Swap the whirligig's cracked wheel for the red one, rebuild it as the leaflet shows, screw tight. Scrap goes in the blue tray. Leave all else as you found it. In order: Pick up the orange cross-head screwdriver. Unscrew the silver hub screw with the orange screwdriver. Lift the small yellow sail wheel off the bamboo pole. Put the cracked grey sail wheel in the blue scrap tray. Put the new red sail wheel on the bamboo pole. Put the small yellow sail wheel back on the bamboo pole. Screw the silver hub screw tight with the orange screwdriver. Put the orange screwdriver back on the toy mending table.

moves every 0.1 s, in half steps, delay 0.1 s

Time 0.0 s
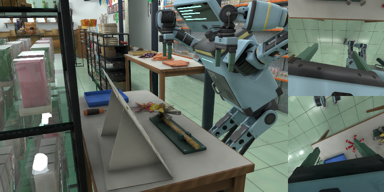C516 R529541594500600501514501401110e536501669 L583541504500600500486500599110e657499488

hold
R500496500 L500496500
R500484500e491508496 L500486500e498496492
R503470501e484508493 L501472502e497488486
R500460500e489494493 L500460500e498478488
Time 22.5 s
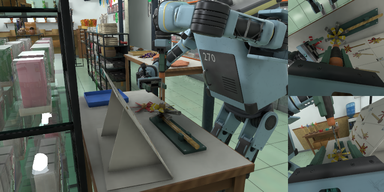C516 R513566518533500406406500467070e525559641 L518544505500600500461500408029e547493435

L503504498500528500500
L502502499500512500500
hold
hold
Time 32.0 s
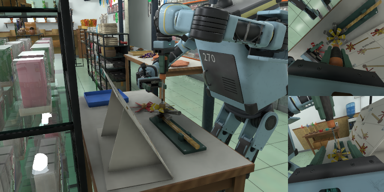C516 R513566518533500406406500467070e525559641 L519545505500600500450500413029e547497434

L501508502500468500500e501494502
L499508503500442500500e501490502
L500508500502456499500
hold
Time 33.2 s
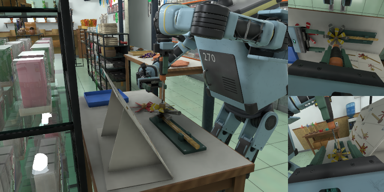C516 R513566518533500406406500467070e525559641 L519546506499600500541500409029e547493435

L498506504502392499500e500486507
L498506504500392500500
L499508503502392499500e501484506
L498508501503390501500e502486503
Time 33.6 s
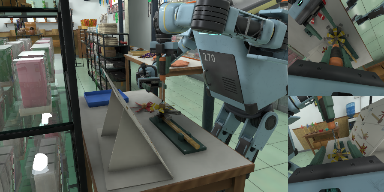C516 R513566518533500406406500467070e525559641 L518546506499600500595501467029e547489436

L497508499503390501500e502486503
L497508499502392499500e502486503
L497508499502392499500e503482505
L499508498503392501500e503484505
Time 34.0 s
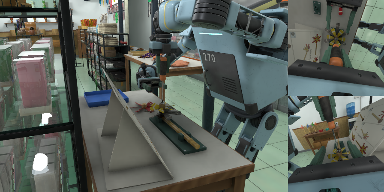C516 R513566518533500406406500467070e525559641 L518546506499600500588501548029e548484437

L499508498503392501500e504486502
L499508498503392501500e505482501
L499508498503392501500e504486502
L501508497503392501500e505484501
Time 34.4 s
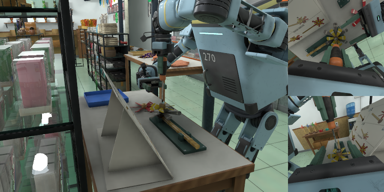C516 R514566518533500406406500467070e525559641 L517545506499600499525501597029e549480438

L500508496503390501500e508478502
L502508496503390501500e508478502
L502510496503392501500e506480503
L502510496503392501500e508478507
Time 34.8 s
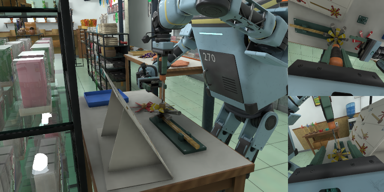C516 R513566518533500406406500467070e525559641 L517545505500600500446500584029e551475439

L502508496501400502500
L502498499500442500500
L500490500500488500500
L498488501500512500500
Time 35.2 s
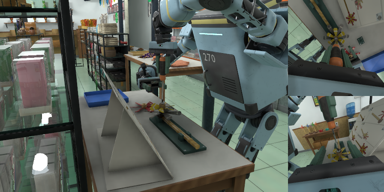C516 R513566518533500406406500467070e525559641 L518545505500600500410500543029e553471440

L500492500500526500500
L498496501499560498500
L498498504499594498500e492522493
L498500504499608498500
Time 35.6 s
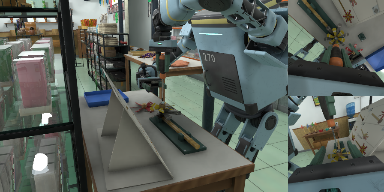C516 R513566518533500406406500467070e525559641 L517543505500600500430500571029e552474439

L499500505499610498500
L500502504499610498500e490524499
L500500504499612498500
L500500504499612498500
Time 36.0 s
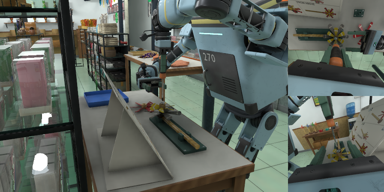C516 R513566518533500406406500467070e525559641 L517543505500600500507500600029e550480438

L502500503499610498500e493520500
L504500502499610498500
L504500502499612498500
L504500502500612500500e495520496
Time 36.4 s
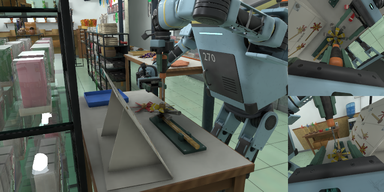C516 R513566518533500406406500467070e525559641 L518543506500600500580500560029e548486437

L504500502500612500500
L503498501497612499500
L502498499497610499500e497514499
L503500498499610498500
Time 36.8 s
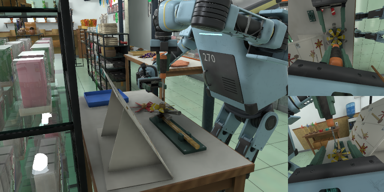C516 R513566518533500406406500467070e525559641 L518543506500600500598500479029e547489436

L503500498499612498500
L503502498497612499500e498516497
L502500499497612499500
L501498497499612498500
